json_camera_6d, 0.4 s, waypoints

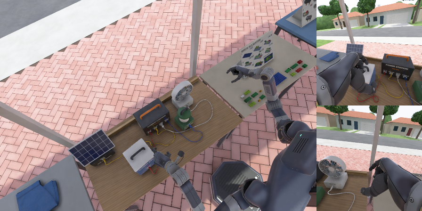R 527 -210 1262, -49 41 77, -35 -90 26, 42, tips 15 7 125, 15 85 125, 7 43 74, -10 40 66, -21 39 60. L 21 277 1061, 7 -13 99, 95 31 -2, 41, tips 15 -8 118, 15 -85 118, 6 -43 75, -10 -40 66, -21 -39 59. Base. Camera 1426, -13 -48 -87
{"right": {"position": [0.527, -0.210, 1.262], "rotation": [-0.801, 0.139, -0.583, -0.348, -0.900, 0.262], "gripper": 0.042, "thumb": [0.015, 0.007, 0.125], "index": [0.015, 0.085, 0.125], "middle": [0.007, 0.043, 0.074], "ring": [-0.010, 0.040, 0.066], "little": [-0.021, 0.039, 0.060]}, "left": {"position": [0.021, 0.277, 1.061], "rotation": [0.303, -0.942, -0.146, 0.950, 0.310, -0.025], "gripper": 0.041, "thumb": [0.015, -0.008, 0.118], "index": [0.015, -0.085, 0.118], "middle": [0.006, -0.043, 0.075], "ring": [-0.010, -0.040, 0.066], "little": [-0.021, -0.039, 0.059]}, "base": [0.000, 0.000, 0.000]}

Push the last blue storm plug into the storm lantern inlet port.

{"done": true}
